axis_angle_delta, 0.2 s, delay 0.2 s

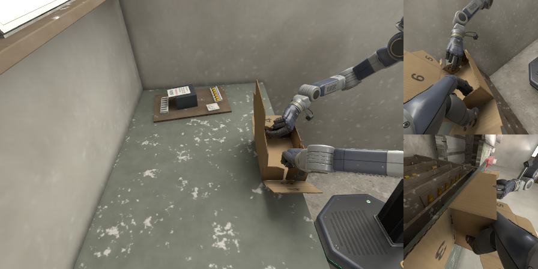R 578 -109 897, 88 -2 -47, 3 100 1, 0, tips 16 45 121, 23 57 124, 5 55 124, -10 43 56, -22 42 51. L 534 120 897, 8 -7 -99, 1 100 -7, 24, tips 15 -27 124, 24 -66 125, 7 -66 126, -10 -41 63, -22 -39 57. Base. Camera 793 697 1575, 7 -77 -64, -100 -2 -9

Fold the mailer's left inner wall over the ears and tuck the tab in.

right position: 0.1 -0.1 -0.4; rotation: -0.72 -0.70 0.04 0.4; thumb: 0.3 2.7 -1.6; index: -0.2 -1.5 -0.7; middle: 0.0 -1.7 -1.1; ring: 0.0 0.0 0.0; little: 0.1 0.0 0.0
left position: -1.7 0.6 7.0; rotation: -0.75 -0.12 0.65 2.3; gripper: 8.2; thumb: 0.0 3.1 0.0; index: 0.0 -3.2 0.0; middle: 0.0 -3.2 0.0; ring: 0.0 0.0 0.3; little: 0.1 0.0 0.2
base: 0.0 0.0 0.0
